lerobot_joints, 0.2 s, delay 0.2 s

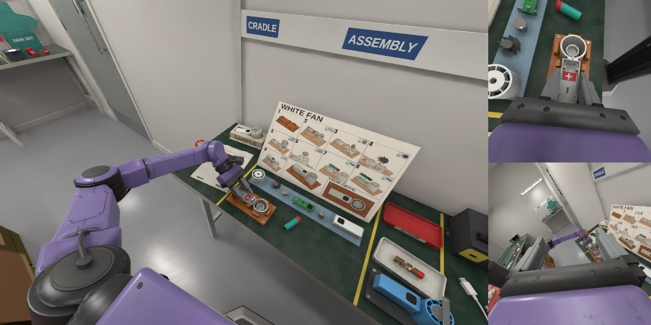R joints 145 108 93 141 131 58 -4, 291 -189 1429, 47 88 -7, 81 -47 -36, 94. L joints 61 61 104 90 100 83 -111, 489 207 950, -15 -71 -69, -98 20 0, 36. Torso joints 826. Base. Camera 123 35 1544, 63 30 -72, 44 -90 0
{"right_j1.pos": 145.4, "right_j2.pos": 107.6, "right_j3.pos": 93.1, "right_j4.pos": 141.0, "right_j5.pos": 130.5, "right_j6.pos": 58.2, "right_j7.pos": -4.4, "right_grip.pos": 100, "left_j1.pos": 61.1, "left_j2.pos": 60.8, "left_j3.pos": 104.0, "left_j4.pos": 89.6, "left_j5.pos": 100.1, "left_j6.pos": 82.8, "left_j7.pos": -110.7, "left_grip.pos": 38, "t1.pos": 826.2, "forward.pos": 0.0, "left.pos": 0.0, "turn_left.pos": 0.0}

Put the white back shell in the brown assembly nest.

{"right_j1.pos": 145.4, "right_j2.pos": 107.6, "right_j3.pos": 93.1, "right_j4.pos": 141.0, "right_j5.pos": 130.5, "right_j6.pos": 58.2, "right_j7.pos": -4.4, "right_grip.pos": 100, "left_j1.pos": 61.4, "left_j2.pos": 60.7, "left_j3.pos": 103.8, "left_j4.pos": 89.6, "left_j5.pos": 99.6, "left_j6.pos": 83.1, "left_j7.pos": -110.2, "left_grip.pos": 54, "t1.pos": 826.2, "forward.pos": 0.0, "left.pos": 0.0, "turn_left.pos": 0.0}
